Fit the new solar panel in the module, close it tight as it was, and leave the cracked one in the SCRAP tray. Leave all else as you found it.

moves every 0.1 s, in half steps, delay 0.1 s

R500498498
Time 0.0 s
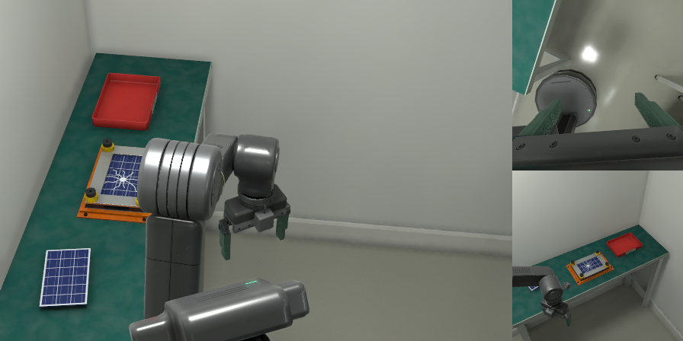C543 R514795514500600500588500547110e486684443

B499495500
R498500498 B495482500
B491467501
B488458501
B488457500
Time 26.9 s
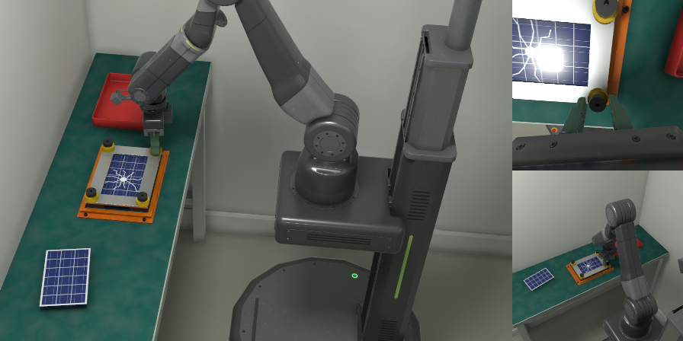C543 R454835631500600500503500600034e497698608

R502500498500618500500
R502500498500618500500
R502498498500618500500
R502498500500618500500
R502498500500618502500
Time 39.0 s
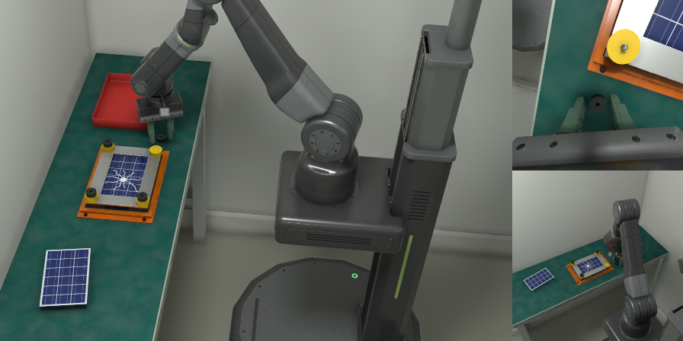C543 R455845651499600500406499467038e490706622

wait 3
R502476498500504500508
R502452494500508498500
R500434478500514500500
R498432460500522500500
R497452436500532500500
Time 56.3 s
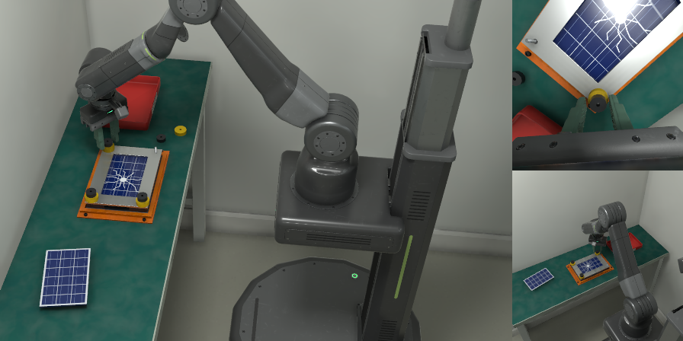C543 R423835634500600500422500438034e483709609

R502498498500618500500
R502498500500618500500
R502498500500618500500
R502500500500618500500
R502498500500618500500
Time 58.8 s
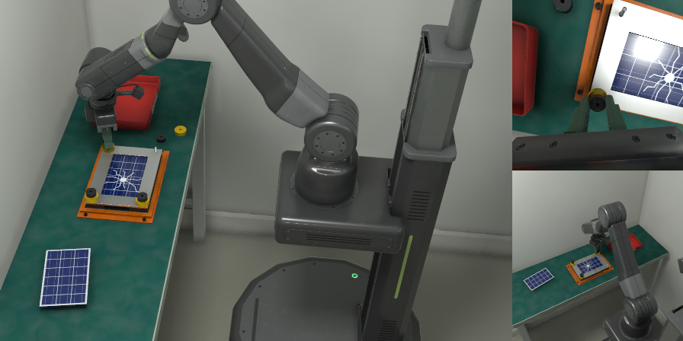C543 R423835634500600500525500403023e483709609

hold
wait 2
R502500500500450500500
R502500500500400500500
R502500500500382500500
R502500500500382500500
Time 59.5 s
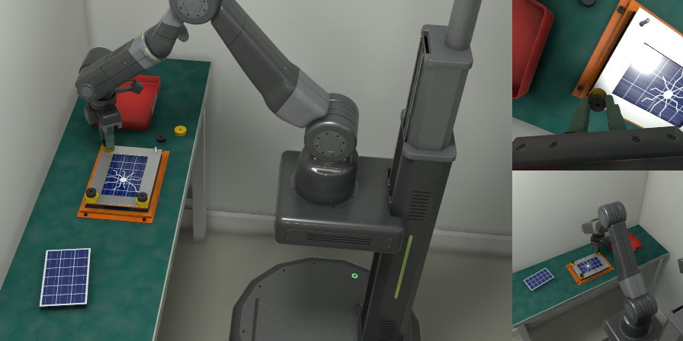C543 R423835634500600500558500419023e483709609

R502500500500382500500
R502500500500382500500
R502500500500382500500
R502500500500382500500
R502500500500380500500
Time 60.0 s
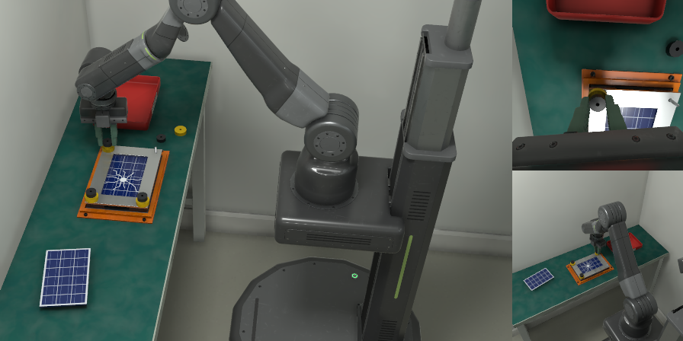C543 R423835634500600500599500517023e483709609

R502500500500380500500
R502500500500382500500
R502500500500382500500
R502500500500382500500
R502500500500382500500
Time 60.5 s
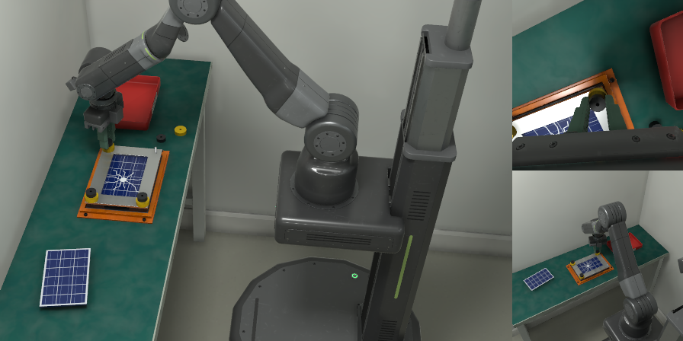C543 R423835634500600500527500596023e483709609

R502500500500382500500
R502500500500382500500
R502500500500382500500
R502500500500382500500
R502500500500380500500
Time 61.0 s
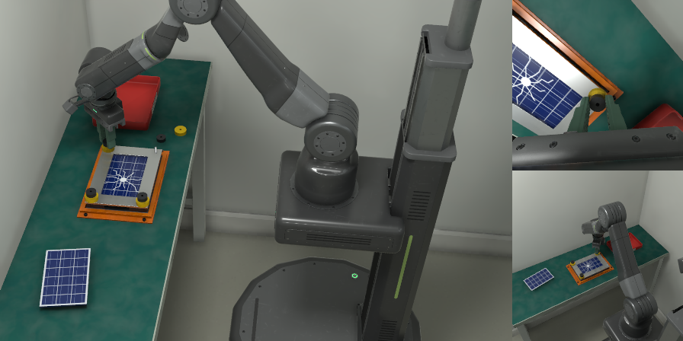C543 R423834634500600500425500566023e483709609

R502500500500380500500
R502500500500382500500
R502500500500382500500
R502500500500382500500
R502500500500388500511
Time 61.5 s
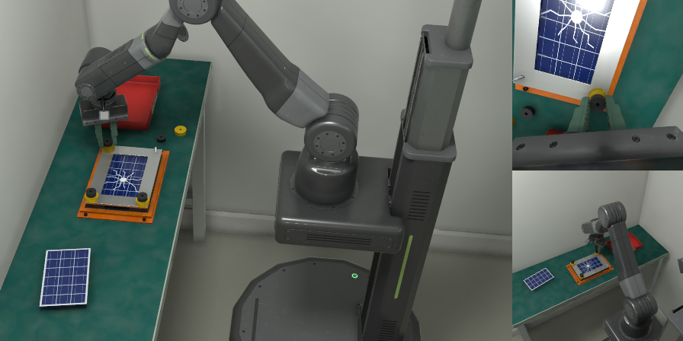C543 R423834634500600500408500461023e483709609

R502500500500420500500
R502500500500456502500
R502500500500482502500
hold
R502498498500500500500
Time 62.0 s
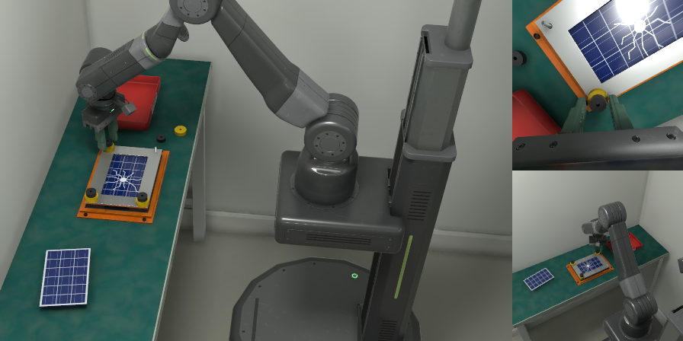C543 R423835634500600500449500414034e483709609

hold
hold
R500498500
hold
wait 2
R502498500500550500500
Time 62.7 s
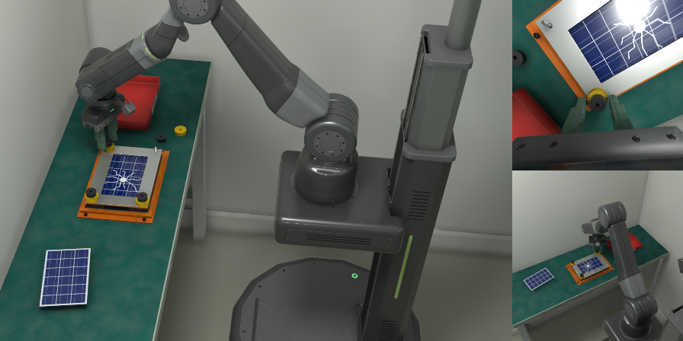C543 R423835634500600500449500414034e483709609

R502498500500600500500
R502498500500616500500
R502498500500618500500
R502498498500618500500
R502500498500618500500
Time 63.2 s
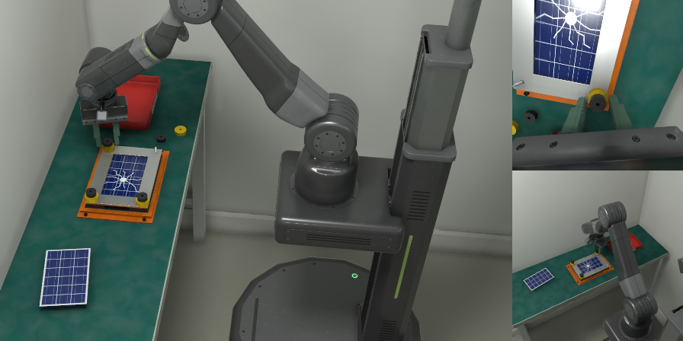C543 R423834634500600500401500489034e483709609

R502500500500618500500
R502498500500618500500
R502498500500618500500
R500498500500618500500
R500500500500618500500
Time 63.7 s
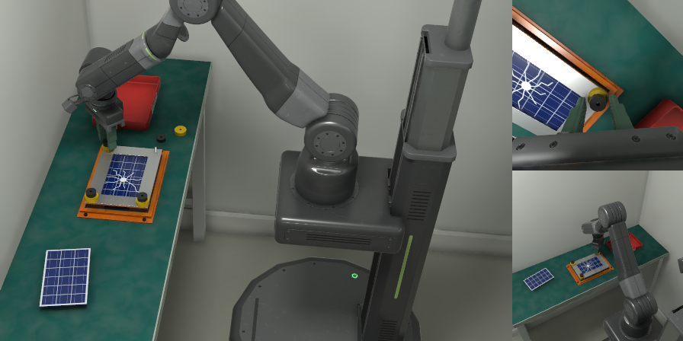C543 R423835634500600500447500585034e483709608

R502500500500618500500
R502498498500618500500
R502498498500620500500
R502498500500620502500
R502498500500618502500
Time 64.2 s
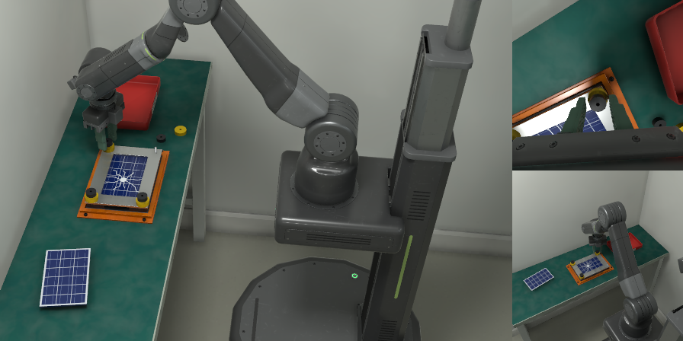C543 R423835633500600500554500584034e483709608

R502498500500618500500
R502500500500618500500
R502500500500618500500
R502498500500618500500
R500498500500618502500
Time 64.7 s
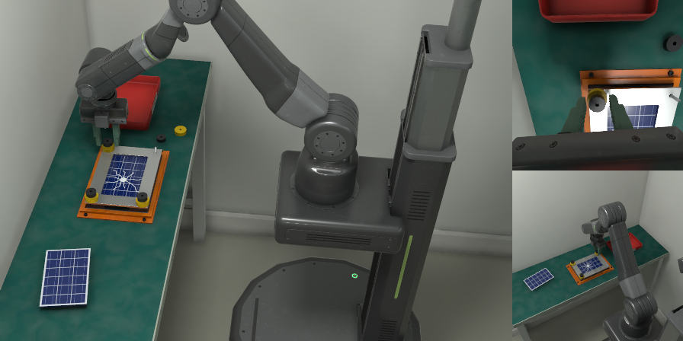C543 R423835634500600500599500488034e483709609

R500498498500618502500
R502498498500618500500
R502498500500612500483
R502498500500580500500
R502498500500544500500
